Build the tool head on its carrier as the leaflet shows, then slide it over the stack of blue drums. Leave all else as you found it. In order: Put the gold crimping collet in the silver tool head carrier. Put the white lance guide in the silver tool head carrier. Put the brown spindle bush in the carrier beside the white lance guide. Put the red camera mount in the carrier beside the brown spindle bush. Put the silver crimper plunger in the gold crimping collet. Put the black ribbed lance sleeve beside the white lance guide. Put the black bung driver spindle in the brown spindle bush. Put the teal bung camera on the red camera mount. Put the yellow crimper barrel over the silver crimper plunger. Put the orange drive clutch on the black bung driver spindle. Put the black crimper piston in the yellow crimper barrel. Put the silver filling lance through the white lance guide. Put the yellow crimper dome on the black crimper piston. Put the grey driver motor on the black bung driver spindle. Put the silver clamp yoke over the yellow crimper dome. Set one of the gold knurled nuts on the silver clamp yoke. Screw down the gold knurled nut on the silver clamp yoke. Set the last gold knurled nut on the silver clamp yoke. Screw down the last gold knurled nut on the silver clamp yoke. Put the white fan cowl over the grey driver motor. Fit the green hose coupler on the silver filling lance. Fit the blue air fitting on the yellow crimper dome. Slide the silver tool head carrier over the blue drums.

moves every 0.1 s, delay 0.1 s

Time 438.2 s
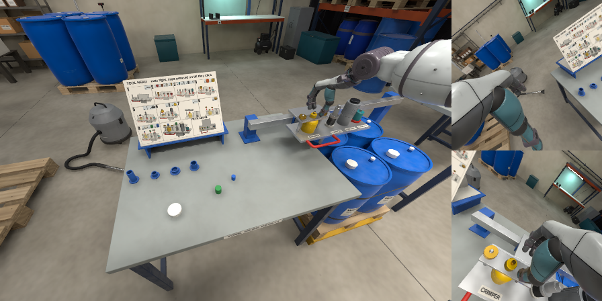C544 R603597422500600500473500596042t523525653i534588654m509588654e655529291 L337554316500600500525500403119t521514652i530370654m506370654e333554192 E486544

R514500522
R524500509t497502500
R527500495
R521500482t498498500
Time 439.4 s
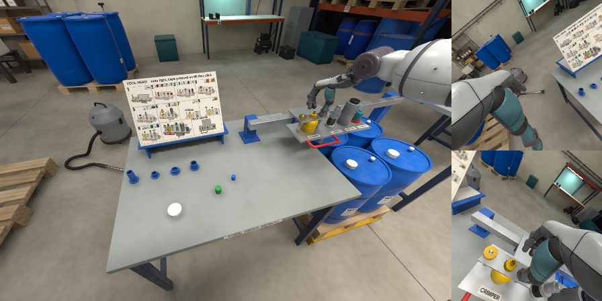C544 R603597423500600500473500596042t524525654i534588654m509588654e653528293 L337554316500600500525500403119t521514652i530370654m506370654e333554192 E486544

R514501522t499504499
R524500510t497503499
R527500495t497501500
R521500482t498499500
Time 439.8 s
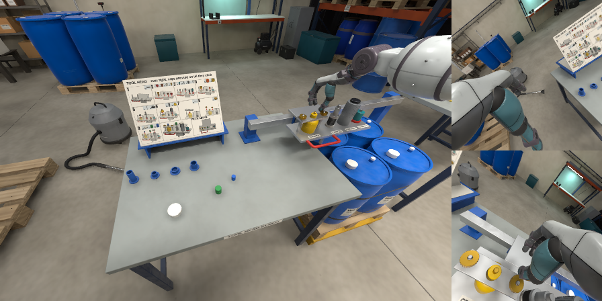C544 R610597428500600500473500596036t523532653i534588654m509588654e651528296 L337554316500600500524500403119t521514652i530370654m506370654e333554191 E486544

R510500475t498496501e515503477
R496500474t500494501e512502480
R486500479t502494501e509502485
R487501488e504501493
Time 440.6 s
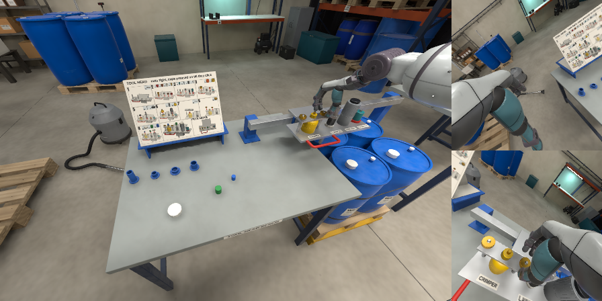C544 R610598417500600500473500596040t522527654i534588654m509588654e658530286 L337554316500600500525500403119t521514652i530370654m506370654e333554192 E486544

Rt500502499
Rt500502499
R501500497
R502500494500498500500t500502500
R502500495500487500500
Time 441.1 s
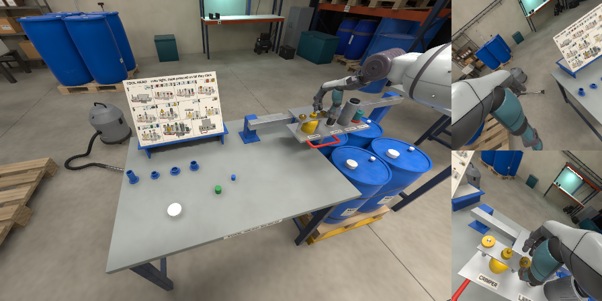C544 R610598417500600500473500596039t522528653i534588654m509588654e658530286 L337554316500600500525500403119t521514652i530370654m506370654e333554192 E486544

R501500497500475500500
R501500500500470500500t500499500
R500500501500468500500
R500500501500466501500
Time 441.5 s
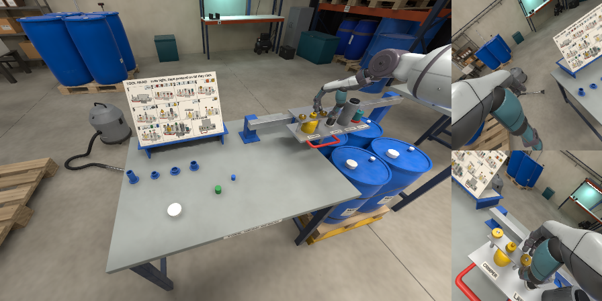C544 R611597415501600500446500584038t522529653i534588654m509588654e658532287 L337554316500600500525500403119t521514652i530370654m506370654e333554192 E486544

R500500501500465501500
R500500501499476501500
R499500501499490500500
hold
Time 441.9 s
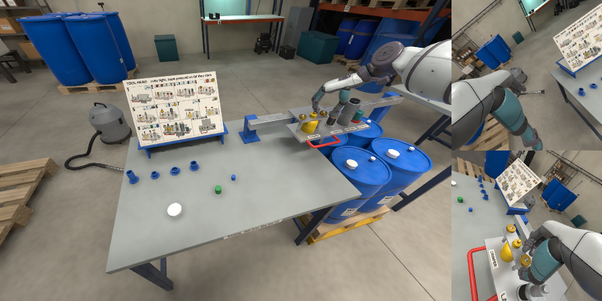C544 R611597415500600501415499552039t522528653i534588654m509588654e652533295 L337554316500600500525500403119t521514652i530370654m506370654e333554192 E486544

R500500499
hold
hold
hold
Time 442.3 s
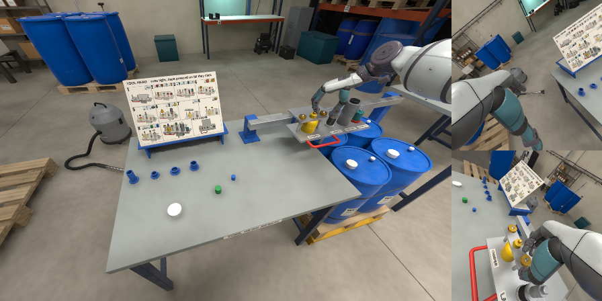C544 R611597415500600500414500550039t522528653i534588654m509588654e652533296 L337554316500600500525500403119t521514652i530370654m506370654e333554192 E486544

R500501500
hold
hold
Rm500499500
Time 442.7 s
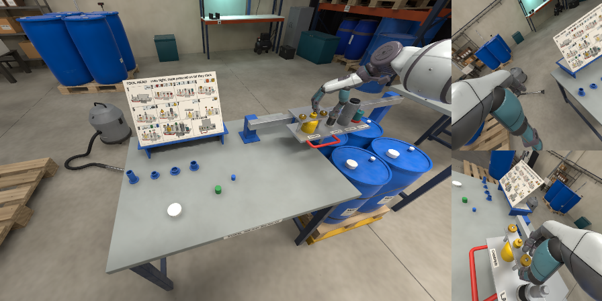C544 R611598415500600500414500550039t522528653i534588654m509588654e652533296 L337554316500600500525500403119t521514652i530370654m506370654e333554192 E486544

Rt500504500i500496500m500495500
Ri500495500
Rt500504500m500495500
Rt500503500i500495500m500495500
Rt500503500i500495500m500495500
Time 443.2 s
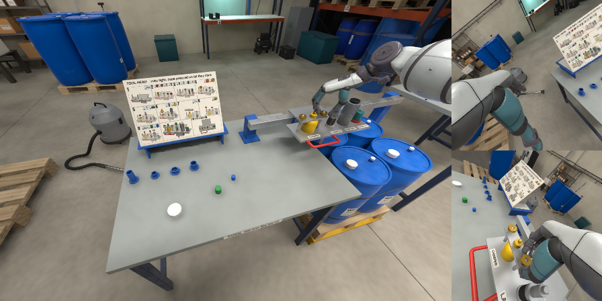C544 R611598415500600500414500550030t522532653i534583654m509583655e652533296 L337554316500600500525500403119t521514652i530370654m506370654e333554192 E486544

Rt499503500i500495500m500495500
Rt499504500i500495500m500500499
Rt500502500i500499500m500498499
Rt501513497i499494498m500493497
Rt502521494i498490497m499489496
hold
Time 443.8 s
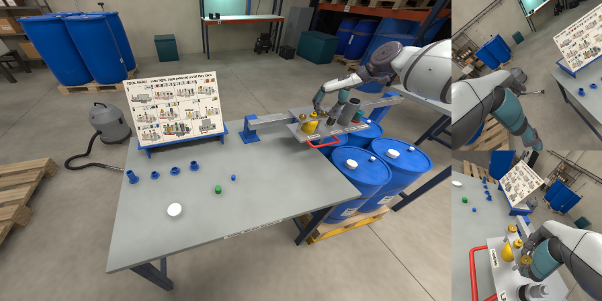C544 R611598415500600500414500550022t522536653i534578655m509578654e652533296 L337554316500600500525500403119t521514652i530370654m506370654e333554192 E486544

Rt502520494i498489497m499488496
hold
Rm500489496
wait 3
R501500500500515500500
R501500500500529500500
R501500500500534500500t502522493i498489496
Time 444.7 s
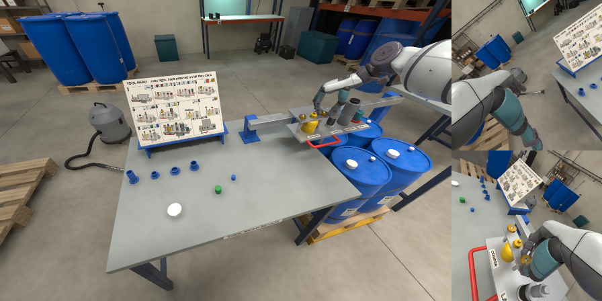C544 R611598415500600500418500557020t522537653i534577655m509577654e653533294 L337554316500600500525500403119t521514652i530370654m506370654e333554192 E486544

R501500500500534500500t503524492i498488496m500488495
R500501500500533500500t504527491i497486495m499486494
R501501500501533500500t506528490m499485494e507496488
R501500500501533500500 Le500500500
